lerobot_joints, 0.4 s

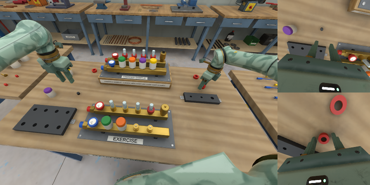R joints 87 64 -102 66 -109 83 -48, 494 -528 895, 0 1 -100, 42 -91 -1, 51. L joints 91 31 -79 67 122 -117 -129, 594 235 1024, 1 1 -100, -40 -92 -1, 37. Torso joints 350. Base. Head -14 50. Camera 137 -19 1382, 62 -15 -77, -24 -97 0
{"right_j1.pos": 87.3, "right_j2.pos": 63.8, "right_j3.pos": -101.5, "right_j4.pos": 65.9, "right_j5.pos": -109.0, "right_j6.pos": 83.2, "right_j7.pos": -47.5, "right_grip.pos": 46, "left_j1.pos": 91.0, "left_j2.pos": 30.7, "left_j3.pos": -79.5, "left_j4.pos": 67.2, "left_j5.pos": 121.5, "left_j6.pos": -117.5, "left_j7.pos": -128.5, "left_grip.pos": 33, "t1.pos": 350.0, "forward.pos": 0.0, "left.pos": 0.0, "turn_left.pos": 0.0, "pan.pos": -13.8, "tilt.pos": 49.9}

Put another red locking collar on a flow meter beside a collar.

{"right_j1.pos": 87.3, "right_j2.pos": 64.0, "right_j3.pos": -101.5, "right_j4.pos": 66.2, "right_j5.pos": -109.1, "right_j6.pos": 83.0, "right_j7.pos": -47.3, "right_grip.pos": 23, "left_j1.pos": 91.0, "left_j2.pos": 30.7, "left_j3.pos": -79.5, "left_j4.pos": 67.1, "left_j5.pos": 121.5, "left_j6.pos": -117.4, "left_j7.pos": -128.6, "left_grip.pos": 33, "t1.pos": 350.1, "forward.pos": 0.0, "left.pos": 0.0, "turn_left.pos": 0.0, "pan.pos": -13.7, "tilt.pos": 49.9}
